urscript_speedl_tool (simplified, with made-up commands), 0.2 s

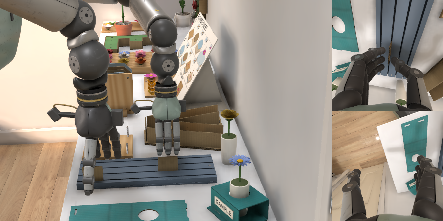R -155 546 1003, 0 100 0, 15 0 99, 126, tips 0 -75 145, 23 74 147, 0 74 147, -23 74 147. L -16 679 1356, 0 99 -13, -5 13 99, 12, tips 0 16 145, 23 -14 147, 0 -14 147, -23 -14 147. Camera 771, -1 39 92, 100 3 0

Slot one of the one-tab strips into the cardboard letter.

right: speedl(in_tool([0.000, 0.000, 0.000, 0.00, 0.00, 0.00]), a=5)
right: rq_move(0)
right: set_thumb([0.000, 0.000, 0.000])
right: set_index([0.000, 0.000, 0.000])
right: set_middle([0.000, 0.000, 0.000])
right: set_ring([0.000, 0.000, 0.000])
left: speedl(in_tool([0.009, 0.009, 0.070, 0.01, -0.04, 0.00]), a=5)
left: rq_move(230)
left: set_thumb([0.000, 0.000, 0.000])
left: set_index([0.000, 0.000, 0.000])
left: set_middle([0.000, 0.000, 0.000])
left: set_ring([0.000, 0.000, 0.000])
